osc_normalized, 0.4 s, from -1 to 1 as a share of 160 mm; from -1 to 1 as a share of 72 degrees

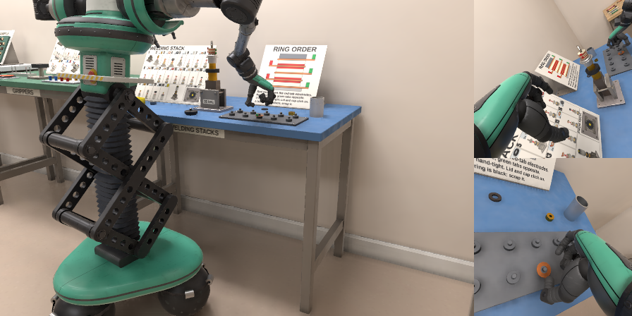R 395 -342 800, 7 12 -99, 87 -50 0, 27, tips 16 17 107, 16 76 108, 7 44 74, -10 40 66, -21 39 59. L 455 216 1040, 21 -37 -91, -46 78 -42, 47, tips 15 -4 125, 15 -90 125, 7 -43 74, -10 -40 66, -22 -39 60. Base. Camera -790 -1147 1049, 76 58 -30, 61 -79 -1

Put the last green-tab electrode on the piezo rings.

[-0.002, -0.003, -0.177, 0.000, 0.000, 0.000, 0.57, 0.005, 0.018, -0.006, 0.007, -0.036, -0.006, 0.000, 0.000, 0.000, 0.000, 0.000, 0.000, 0.000, 0.000, 0.000, 0.000, 0.000, 0.000, 0.000, 0.000, 0.000, 0.00, 0.000, 0.000, 0.000, 0.000, 0.000, 0.000, 0.000, 0.000, 0.000, 0.000, 0.000, 0.000, 0.000, 0.000, 0.000, 0.000, 0.000, 0.000]
